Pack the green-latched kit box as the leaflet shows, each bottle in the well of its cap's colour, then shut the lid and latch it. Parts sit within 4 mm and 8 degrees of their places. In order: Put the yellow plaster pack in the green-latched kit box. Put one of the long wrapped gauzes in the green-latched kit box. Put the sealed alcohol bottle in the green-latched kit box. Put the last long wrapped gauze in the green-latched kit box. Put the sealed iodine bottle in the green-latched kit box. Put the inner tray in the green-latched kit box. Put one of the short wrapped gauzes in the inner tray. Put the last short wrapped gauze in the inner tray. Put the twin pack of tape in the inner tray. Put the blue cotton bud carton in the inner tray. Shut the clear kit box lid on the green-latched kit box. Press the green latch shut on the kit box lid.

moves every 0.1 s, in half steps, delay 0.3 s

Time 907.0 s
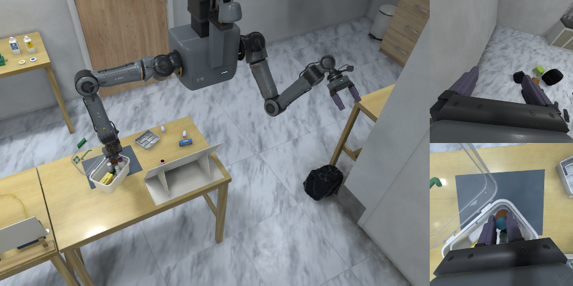C548 R370888574480594527581500559024e368749565 L662764554546550427415500447094e590811604

hold
hold
R500496502
R500482502
R502468500500498498500
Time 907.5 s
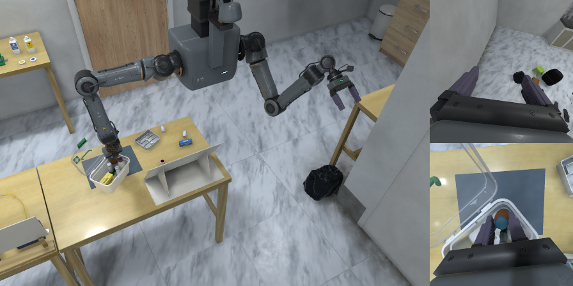C548 R370888574480594527581501559032e368749565 L662764554546550427415500447094e590811604

R512460497500484492500
R524456495499468484494
R536462496497456478500
R546470494495448476500
R551480489493442476500
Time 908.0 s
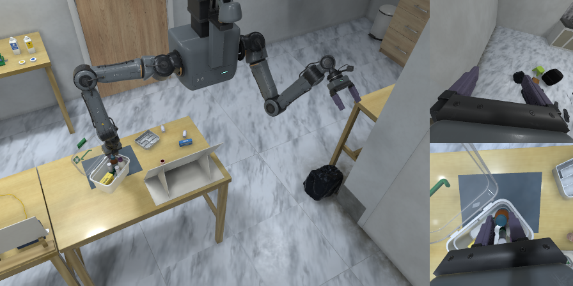C548 R372880574482595525576497566032e366742573 L662764554546550427415500447094e590811604

R551490489491442478500
R549496488489442477500
R549498490489440479500
R547500490487440481500
R545502488485440483500e498500508
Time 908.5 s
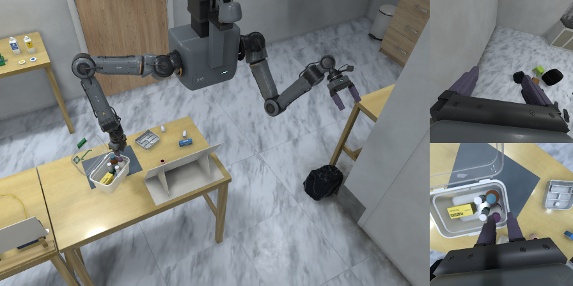C548 R385874571494599512531490595026e365735578 L662764554546550427415500447094e590811604

R543502490483440485500e498502506
R545502490483440487500
R542502492481440489500
R543502490479442489500
R540500492478442491500
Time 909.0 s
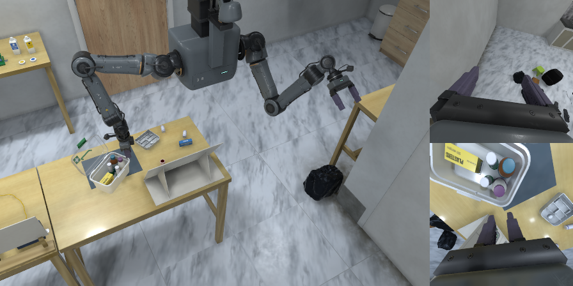C548 R398874568507600499472503596026e365735578 L662764554546550427415500447094e589811604

R540500492478440493500
R542498492476440495500
R542498494474442495500e505514472
R542498494472442495500e510520460
R544496494472442497500
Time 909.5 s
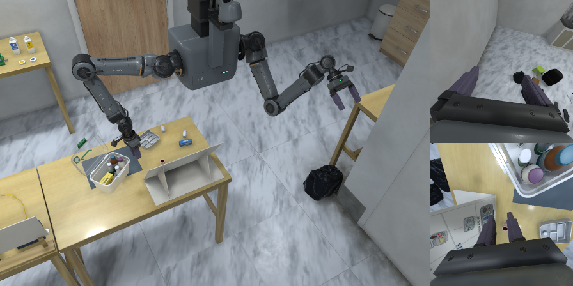C548 R409875566520597486426524563026e366737574 L662764554546550427415500447094e589811604

R544496494470444498500
R544496496468446498500e507532474
R544496496468446498500
R546498496466446500500
R548500494464446500500
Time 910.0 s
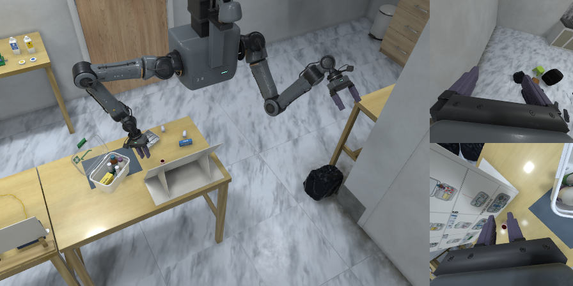C548 R422874564533591475407536506026e368744565 L662764554546550427415500447094e590811604

R550502495462448502500
R550504495460450504500
R552508497460454504500
R550510497462460504500
R546510496466464506500
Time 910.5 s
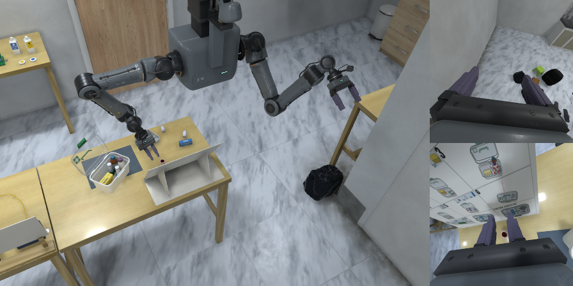C548 R435874563548581466418527449026e370756560 L662764554546550427415500447094e590811604

R538508496474474505500
R526506495484484503500
R512504499492492502500
hold
hold
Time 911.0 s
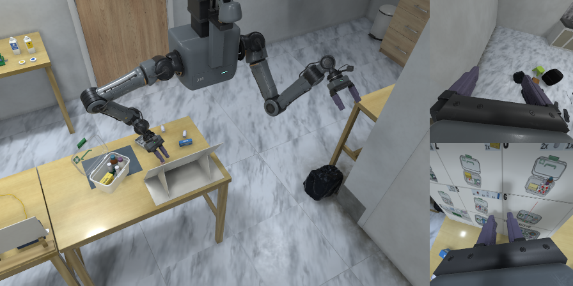C548 R447876562557572460440503420026e374769556 L662764554546550427415500447094e590811604

hold
R500498500
R500492500e498488504 L500492500e500490500
R500478500e498476504 L500478500e500476500
R500464500e498462502 L500462500e500464500
R502452500e498452502 L500452500e506456500
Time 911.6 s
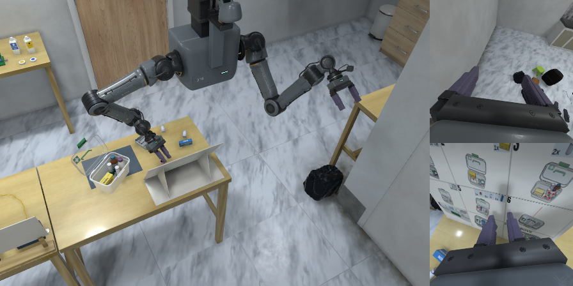C548 R448876562557571460442501419026e374769557 L662764554546550427415500447094e590810604

R500446500e496448502 L500446500e510452501
R500454500e498454500 L500454500e504456500
R500460498e500460498 L500462500e498460500
R500462500e500460498 L500462500e498460500
R500460500e500460500 L500460500e498460500
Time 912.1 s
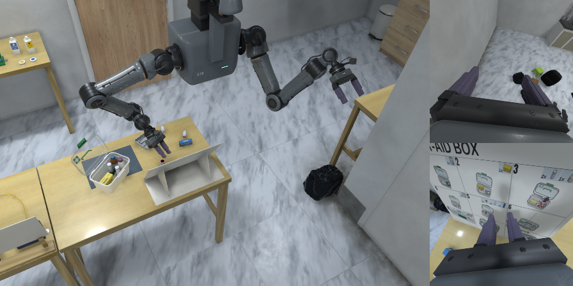C548 R448864562557571460442501419026e374757557 L662752554546550427415500447094e591798604

R500460500e500460500 L500460500e498460500
R500466500e502466498 L500466500e492464500
R500480500e504478498 L500480500e488474499
hold
R500500500 L500500500
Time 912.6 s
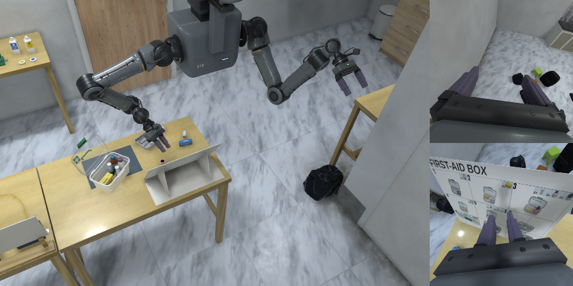C548 R448853562557571460442501419026e374746557 L662741555546550427415500447094e590787604

hold
hold
hold
B497500500
B490500499
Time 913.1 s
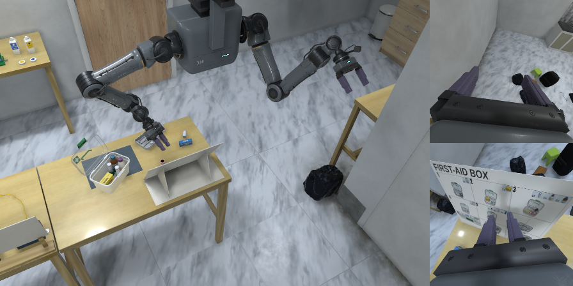C548 R448852562557571460442501419026e374745557 L662740554546550427415500447094e589786604

B479499497
B467498496
B456498495
B448498494
B443498493
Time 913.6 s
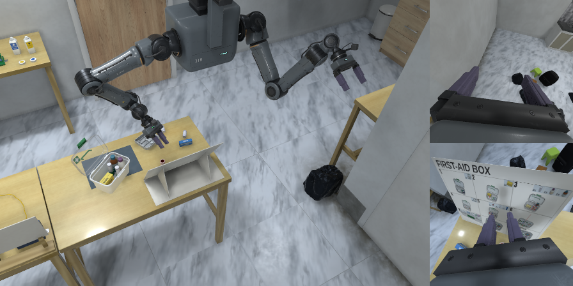C548 R444851569557571459441501419026e369745565 L657739561546550426415500447094e585786611

B439498493
B437497493
B438497492
B442498493
B447498494
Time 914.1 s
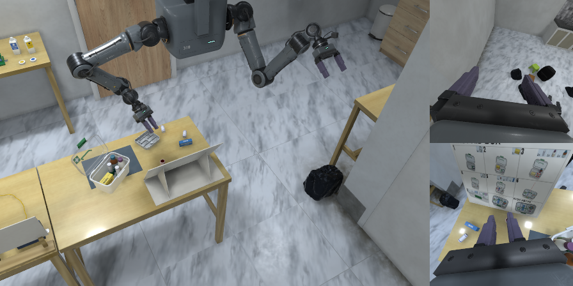C548 R426851600556571458439501421026e352745597 L640740585544550425414500450094e569786637

B454498494
B463498495
B474499497
B485500499
hold
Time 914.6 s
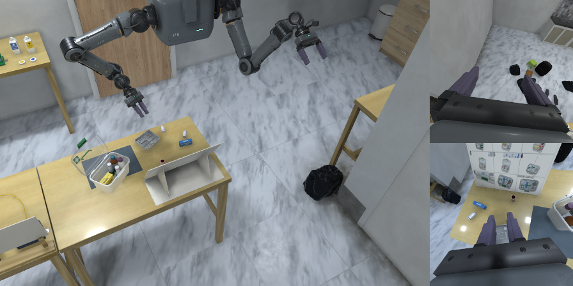C548 R411851626555571456437501422026e337745625 L624740606542550424412500452094e555786660

hold
hold
hold
hold
hold
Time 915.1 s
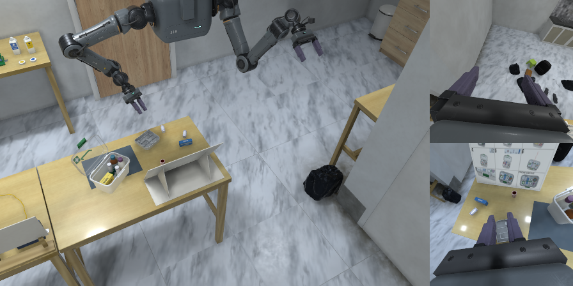C548 R410851629555571456437501422026e336745628 L623739609542550424412500452094e553786663

R497512490
R491530480
R491554474
R495576478
R506594496
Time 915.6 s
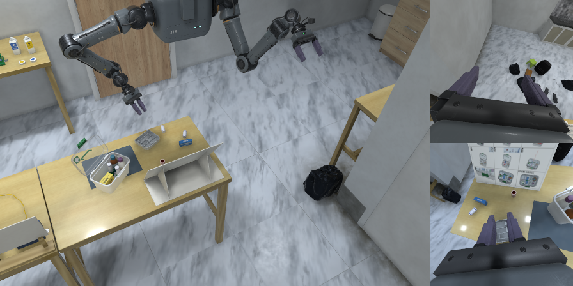C548 R409855627555571456437501422026e336746628 L623740609542550424412500452094e553786663

R511606515500498500500
R511614525
R505612520e557596519
R501602514e553582523
R500586502e547568524
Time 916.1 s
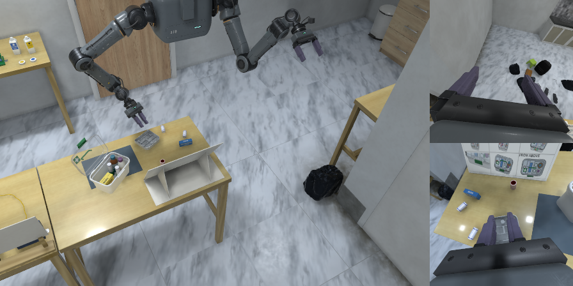C548 R410881627556571457438501422026e347769628 L623740609542550424412500452094e553786663

R498566498
R502544496
R502520498
hold
R498500500
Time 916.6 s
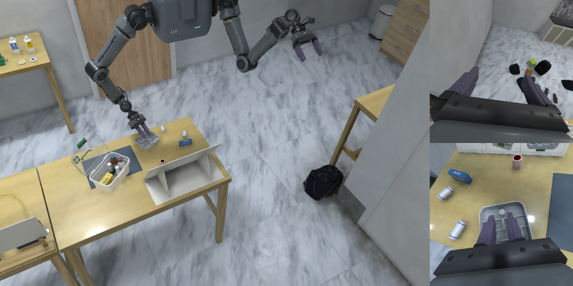C548 R411903628556571457438501422026e359785634 L623739609542550424412500452094e553786663

hold
R500500500498500500500
R502504500
R504508500
R502508498
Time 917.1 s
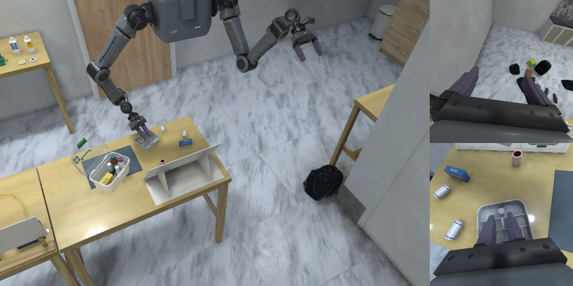C548 R411904628555571456438501422026e359786634 L623740609542550424412500452094e553786663

R500508498
R500510500
R502510498
R502508498
R502508498
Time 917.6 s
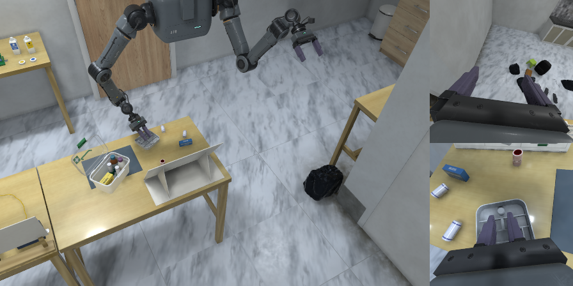C548 R411906628556571456438500422026e361788635 L623740609542550424412500452094e553786663

R500510500
R502510500
R502508498
R502508498
hold
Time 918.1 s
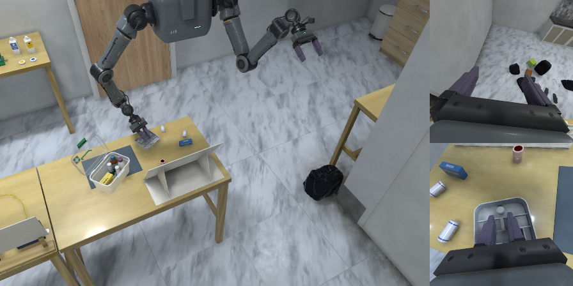C548 R412909628556571456438500422026e362789637 L623740609542550424412500452094e553786663

hold
R498500500500500500474
hold
hold
hold
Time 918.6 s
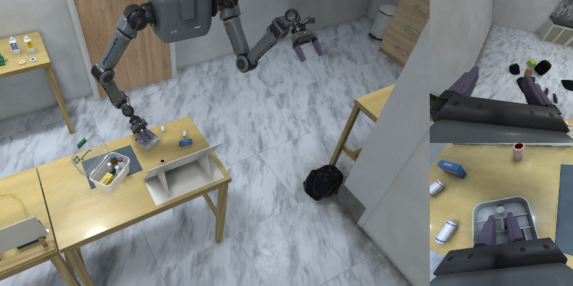C548 R412910627556571456438500422026e363790637 L623740609542550424412500452094e553786663

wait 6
R500500498
hold
hold
hold
R500484496
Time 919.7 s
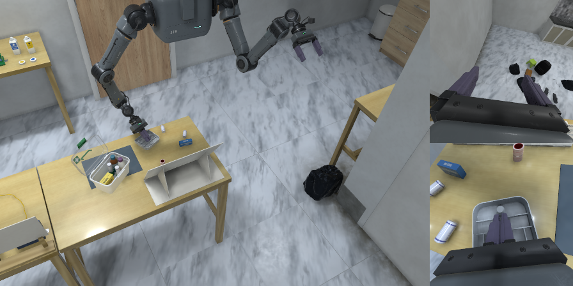C548 R412910627556571456438500422004e363790637 L623740609542550424412500452094e553786663

R496466492
R487448477
R480434463500502500500
R469426442500512498500
R459424430500524498500
R452430421500534500500
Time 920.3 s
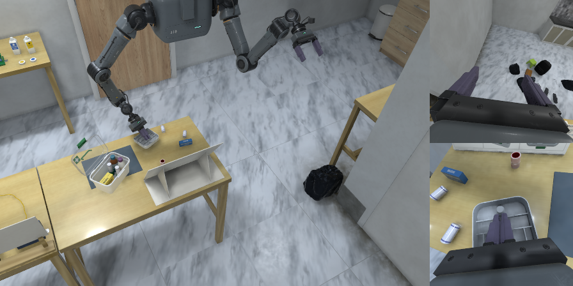C548 R410901624555571456437500422004e355780631 L623740609542550424412500452094e553786663

R448438413498542500500
R445446405498548500500
R443456403500552500500e485458485
R441466399500556500500
R441476397500558500500
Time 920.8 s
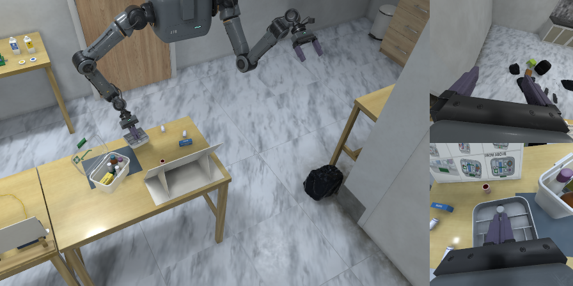C548 R398882602540571441417500444004e344763626 L623740609542550424412500452094e553786663

R441482399500556500500
R441486399500554502500
R441492397500552502500
R443498399500552502500
R447504401500546500500
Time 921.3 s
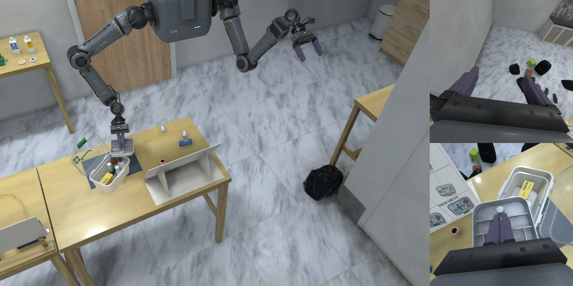C548 R381874574504571429400501495004e343756622 L623740609542550424412500452094e553786663

R453508407500538500500
R463520432502528500500
R480534461502516500500
R491540484
R498534496
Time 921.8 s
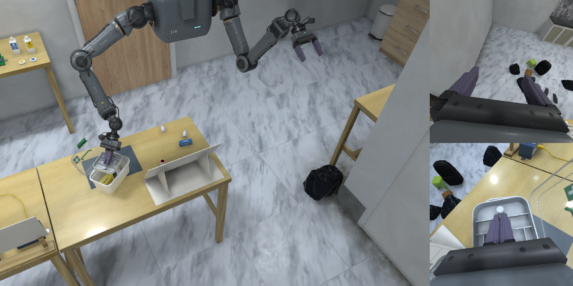C548 R366875547474570433407500537004e349760617 L623740609542550424412500452094e553786663

R500520502500500500500
hold
R500500500
hold
hold
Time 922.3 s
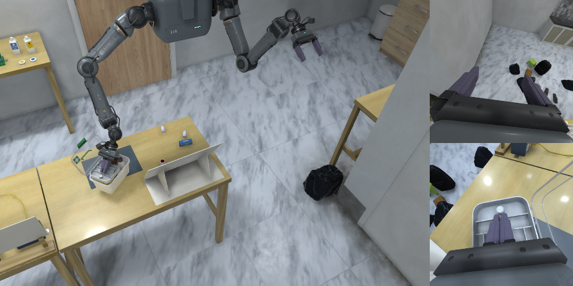C548 R364883544471571435409500541004e353766616 L623740609542550424412500452094e553786663

R500502498
R500506496
R500510498
R500510500
R500510502
R500510500
